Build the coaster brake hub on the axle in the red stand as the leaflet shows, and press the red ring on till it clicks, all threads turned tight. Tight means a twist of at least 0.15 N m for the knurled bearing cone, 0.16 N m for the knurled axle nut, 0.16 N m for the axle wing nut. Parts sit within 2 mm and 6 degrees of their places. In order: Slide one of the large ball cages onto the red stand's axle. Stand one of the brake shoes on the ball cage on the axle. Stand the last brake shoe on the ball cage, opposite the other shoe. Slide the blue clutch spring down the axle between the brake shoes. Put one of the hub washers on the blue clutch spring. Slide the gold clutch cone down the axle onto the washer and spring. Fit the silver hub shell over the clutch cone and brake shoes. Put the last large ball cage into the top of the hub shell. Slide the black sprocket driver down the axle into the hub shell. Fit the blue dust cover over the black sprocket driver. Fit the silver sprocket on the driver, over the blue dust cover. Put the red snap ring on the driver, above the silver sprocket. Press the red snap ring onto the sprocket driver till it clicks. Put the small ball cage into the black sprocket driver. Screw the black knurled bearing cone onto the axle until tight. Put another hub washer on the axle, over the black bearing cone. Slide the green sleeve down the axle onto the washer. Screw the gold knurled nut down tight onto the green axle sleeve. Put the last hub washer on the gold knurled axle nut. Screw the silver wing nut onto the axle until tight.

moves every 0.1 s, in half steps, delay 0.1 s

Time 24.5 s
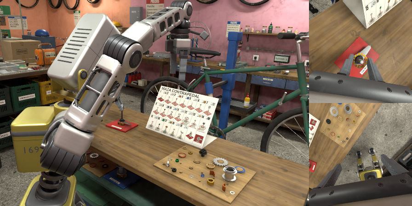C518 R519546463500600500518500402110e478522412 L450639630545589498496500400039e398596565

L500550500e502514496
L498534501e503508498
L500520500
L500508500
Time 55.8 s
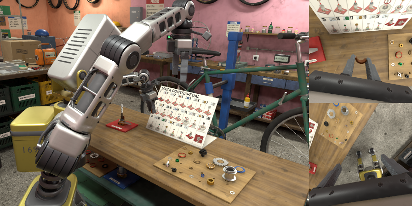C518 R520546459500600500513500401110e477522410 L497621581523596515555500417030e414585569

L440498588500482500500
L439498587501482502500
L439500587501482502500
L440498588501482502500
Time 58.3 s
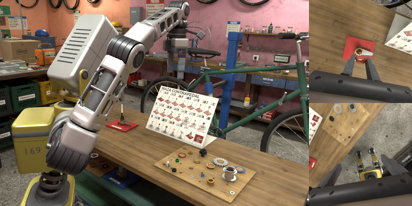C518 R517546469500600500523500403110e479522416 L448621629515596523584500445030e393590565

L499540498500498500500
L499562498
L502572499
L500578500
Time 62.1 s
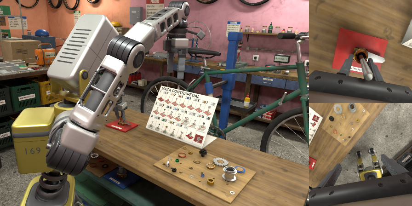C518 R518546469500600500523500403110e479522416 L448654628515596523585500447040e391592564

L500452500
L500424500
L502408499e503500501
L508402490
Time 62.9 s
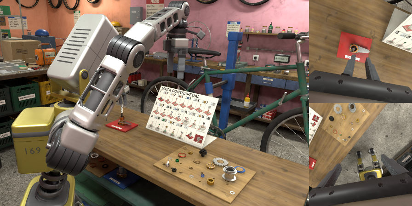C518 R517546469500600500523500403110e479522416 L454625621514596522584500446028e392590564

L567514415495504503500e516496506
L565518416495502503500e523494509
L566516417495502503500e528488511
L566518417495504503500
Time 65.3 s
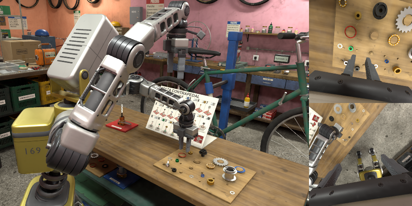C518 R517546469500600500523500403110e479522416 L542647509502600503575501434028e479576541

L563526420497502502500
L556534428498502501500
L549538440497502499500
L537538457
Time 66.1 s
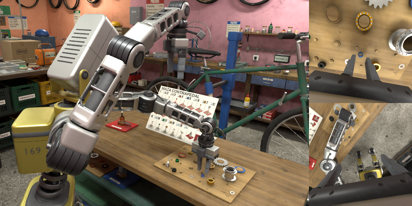C518 R518546469500600500523500403110e479522416 L557658489500600500574500433028e492587516

hold
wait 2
L501512502
L501524502
L501526502
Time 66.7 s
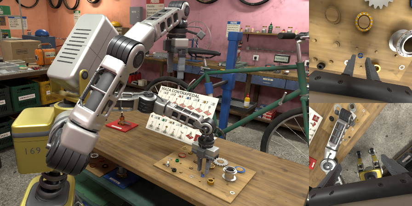C518 R517546469500600500523500403110e479522416 L558661490500600500574500433028e492588515

L500520500
L500512500
L500508500
hold
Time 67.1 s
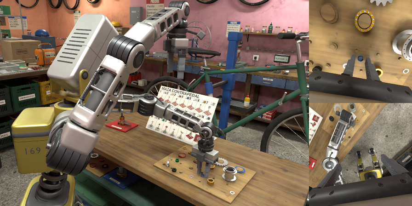C518 R518546469500600500523500403110e479522416 L558664490500600500574500433028e492590515

L500502500
L500500500500500500473
hold
hold
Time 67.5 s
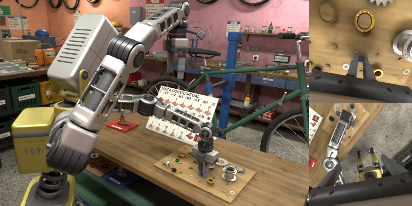C518 R518546469500600500523500403110e479522416 L558664490500600500574500433015e492590515

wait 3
L500478500
L500452500
L501424502
L497408502
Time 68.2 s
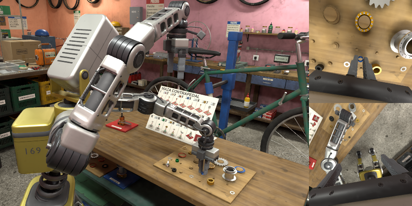C518 R518546469500600500523500403110e479522416 L558659490501600500574499433015e492588516

L489400512
L482402524501502502500
L471410540
L458424553499504503500
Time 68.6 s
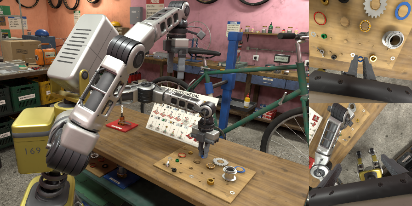C518 R518546469500600500523500403110e479522416 L556638492501600500574500432015e490576522

L448444567498506501500
L441462575500506500500
L439478582501506502500e438480578
L437490583499506503500e433488574
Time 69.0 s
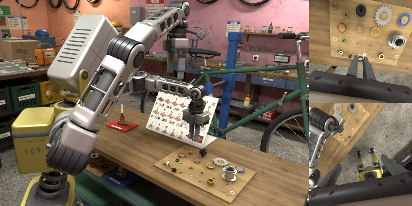C518 R518546469500600500523500403110e479522416 L545625506501600500571500430015e480568538

L435498584498506501500
L435502584500506500500
L435500584501506502500
L435500584501506502500
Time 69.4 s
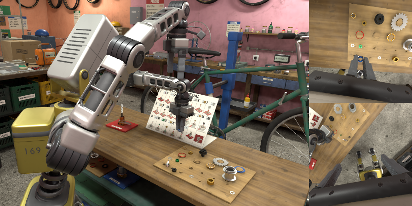C518 R518546469500600500523500403110e479522416 L531624524501600500568499426015e465567554

L435500584500506500500
L435500584500506500500
L435500584501506502500
L437500583501506502500
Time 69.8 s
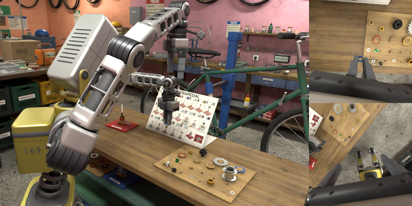C518 R517546469500600500523500403110e479522416 L517624543501600500564499423015e447570564

L437500583500506500500
L435500584500506500500
L435500584500506500500
L435500584501506502500
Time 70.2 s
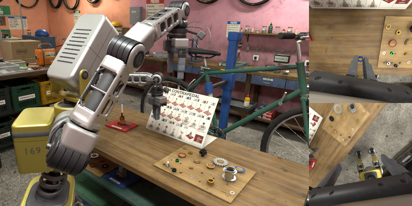C518 R518546469500600500523500403110e479522416 L502624561500600500561499420015e431574569

L435500584501506502500
L435500584
L437500583500504500500
L435500584500506500500
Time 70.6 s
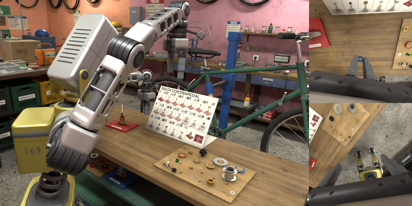C518 R518546469500600500523500403110e479522416 L488624580500600500557500418015e417579570

L435500584501508502500
L435500584501506502500
L437500583502506499500
L435500584502506499500
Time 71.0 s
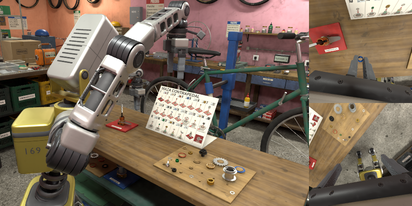C518 R518546469500600500523500403110e479522416 L474624598500600499553500415015e409582570

L435500584501506502500
L437500583501506502500
L440500581500506500500
L444500576502506499500
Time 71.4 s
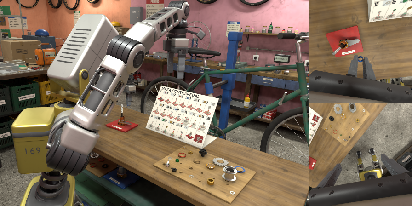C518 R518546469500600500523500403110e479522416 L460624616500600499550500413015e407582569

L457500559503504501500
L471500540501504502500
L487500520
L497500507
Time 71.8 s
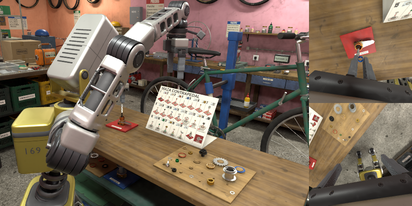C518 R517546469500600500523500403110e479522416 L450624629500600499547499412015e411581570

hold
hold
hold
L500510500
L500518500
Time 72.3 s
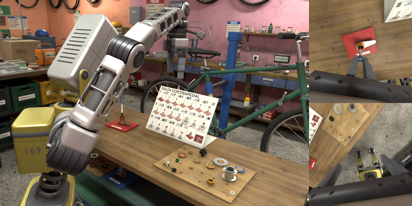C518 R518546469500600500523500403110e479522416 L449624630500600500546500411015e411581570

L500522500
L500522500
L501532502
L500544500
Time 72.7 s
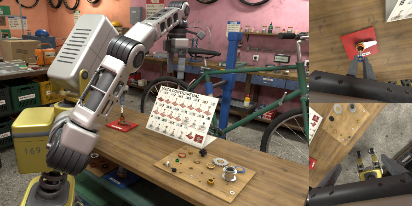C518 R518546469500600500523500403110e479522416 L449628630500600500546500411015e411581570

L500558500
L500568500
L500564500
L500554500502500499500
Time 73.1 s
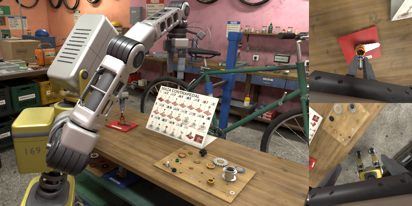C518 R517546469500600500523500403110e479522416 L449641630500600500546500411015e410583570

L500536500
L500520500500500500513
L503508501
hold
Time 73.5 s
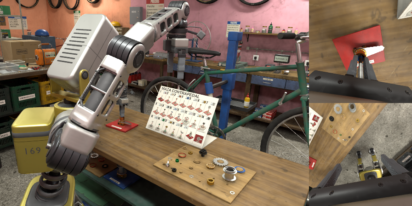C518 R517546469500600500523500403110e479522416 L449649630500600500546500411028e411584570

L498500501
hold
hold
hold
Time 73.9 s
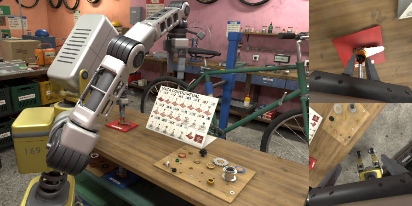C518 R517546469500600500523500403110e479522416 L449650630500600500546500411028e411584570

L500478500
L500452500
L502426499
L502410496500500500504
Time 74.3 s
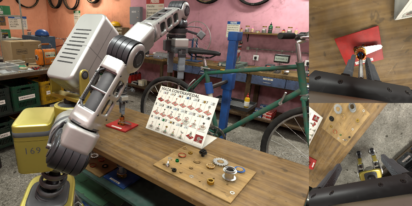C518 R518546469500600500523500403110e479522416 L449643630500600500546500411028e410583570

L511408484500508500500
L522420467500516500500
L538458447500526500500
L548496434500532500500
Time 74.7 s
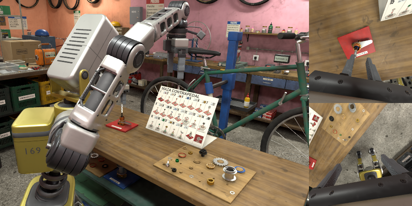C518 R517546469500600500523500403110e479522416 L454624624500600501536500407032e408582569

L554518428498536501500
L554524425498536501500
L554524425500538500500
L554522425499538498500
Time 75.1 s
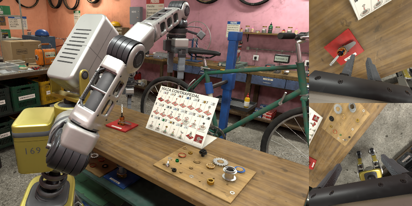C518 R518546469500600500523500403110e479522416 L464628609500600501513501401032e405582569

L554522425497536499500
L554524425498536501500
L552524426500536500500
L552522426499536498500
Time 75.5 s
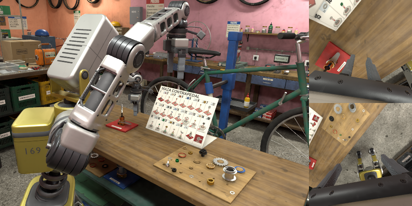C518 R518546469500600500523500403110e479522416 L476633593500600500485500401032e408582569

L552522426499536498500
Re499500498 L552522426500536500500e540492503
L554522425500536500500
L555520427500536500500
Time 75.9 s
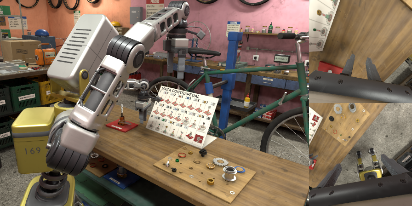C518 R517546469500600500523500403110e479522416 L487638577500600501458501409032e414582570

L552524426498536501500
L554522428499536498500
L554522428499536498500
L552522426500538500500
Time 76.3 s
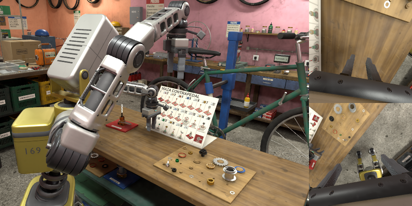C518 R518546469500600500523500403110e479522416 L499643561500600500435500424032e426581570

L552522426500536500500
L554524425500536500500
L556528424500536500500e578502477
L556532424499534498500e577504472
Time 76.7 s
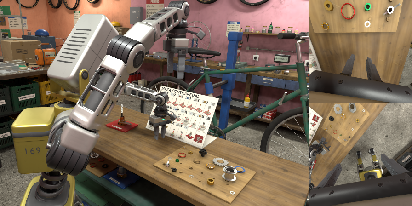C518 R517546469500600500523500403110e479522416 L511648544500600501417500445032e441581568

L550538430499526498500e568506469
L542544440500518500500e561516468
L531540456500510500500e548516474
L522532472e529514482
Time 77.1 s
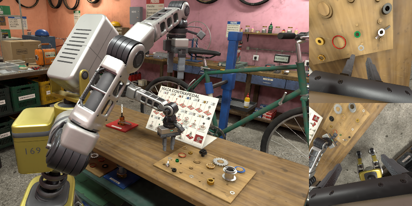C518 R518546469500600500523500403110e479522416 L521657530500600500408500461032e457583561

L510518486
L504504495499500498500
L500500500
hold
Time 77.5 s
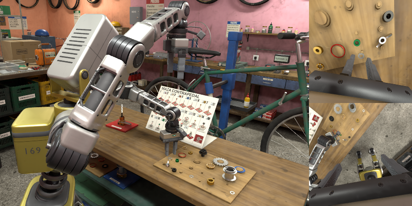C518 R517546469500600500523500403110e479522416 L523660527500600500408500461032e461585558

L498502501
L497516499
L497530499
L499528498
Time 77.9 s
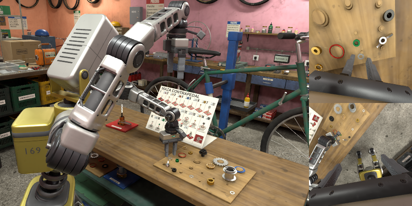C518 R517546469500600500523500403110e479522416 L523662527500600500408500461032e461586558

L502518499
L500508500
hold
L500502500500500500468
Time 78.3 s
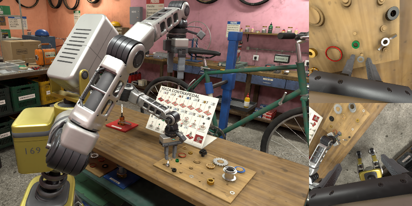C518 R517546469500600500523500403110e479522416 L523665527500600500408500461032e462588558

hold
hold
hold
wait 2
L500480500
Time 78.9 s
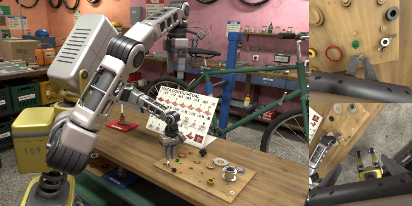C518 R517546469500600500523500403110e479522416 L523665527500600500408500461019e462588558

L500456500
L500428500
L498410504
L491402513
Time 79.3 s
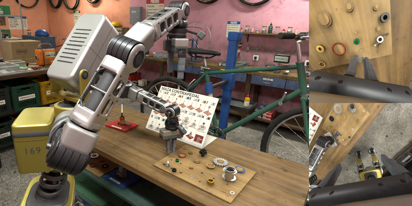C518 R518546469500600500523500403110e479522416 L523654527500600500408500461019e460584559

L483402522
L473410536
L463422550501498502500
L453442563501496502500e440482524
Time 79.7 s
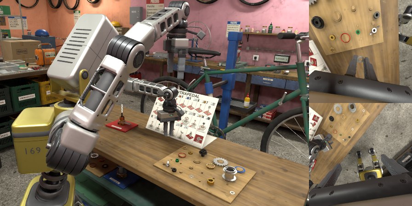C518 R518546469500600500523500403110e479522416 L518634533501600500408500461019e454577562

L448458574500496500500e432490524
L445476580498496501500e427500523
L441490583500496500500
L440498584501496502500
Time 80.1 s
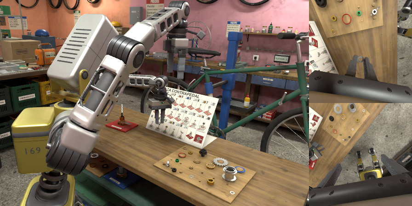C518 R518546469500600500523500403110e479522416 L505625552501600500409500458019e435575569

L440500584501496502500
L441500585500496500500
L441500585500496500500
L440500584501496502500
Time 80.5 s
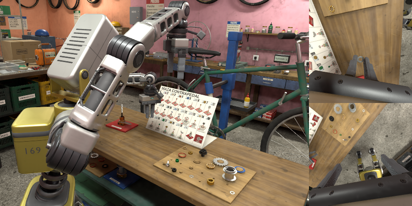C518 R518546469500600500523500403110e479522416 L494625568500600500410500456019e423578570

L440500584501496502500
L440500584500494500500
L440500584
L441500585503496501500
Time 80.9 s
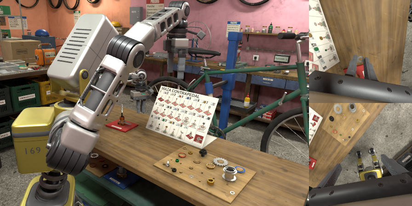C518 R518546469500600500523500403110e479522416 L480625586500600499412500452019e412581570

L441500585503496501500
L440500584500496500500
L440500584500496500500
L441500583501496502500
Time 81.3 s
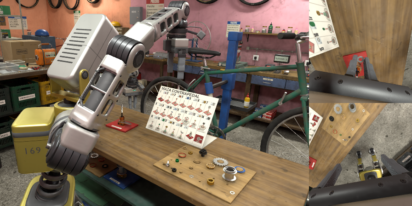C518 R517546469500600500523500403110e479522416 L465625607500600499414500450019e405582569

L441500583503496501500
L443500582502496499500
L449500576500496500500
L461500558501496502500
